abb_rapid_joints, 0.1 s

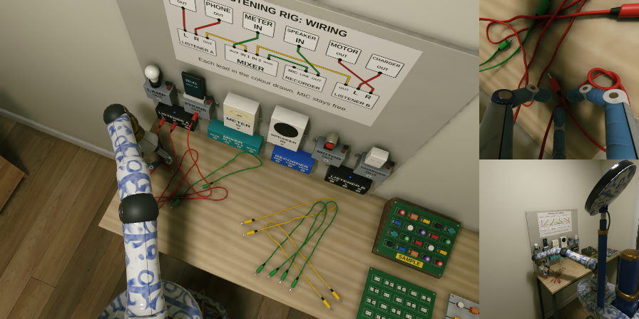R joints -24 65 28 48 136 -93 142, 574 247 24, -2 -44 -90, 7 89 -45, 27, tips 0 -22 133, 19 11 133, -18 11 132. Torso joints 461. Base. Camera 199 -172 1282, 35 13 -93, 38 -92 1
MoveAbsJ [-23.8,64.6,28.0,47.9,136.3,-92.6,142.0], vmax, fine, tool0;
g_MoveTo 26.6;
Set_thumb [0.0,-21.5,132.7];
Set_index [18.5,10.9,132.9];
Set_middle [-17.9,10.7,132.1];
Set_torso [461.1];
Set_base [0.0,0.0,0.0];

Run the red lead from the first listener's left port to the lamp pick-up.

MoveAbsJ [-23.3,65.0,27.9,49.0,136.4,-91.4,143.0], vmax, fine, tool0;
g_MoveTo 26.9;
Set_thumb [0.0,-21.5,133.2];
Set_index [18.7,11.1,133.1];
Set_middle [-18.4,11.0,132.7];
Set_base [0.0,-0.1,0.0];
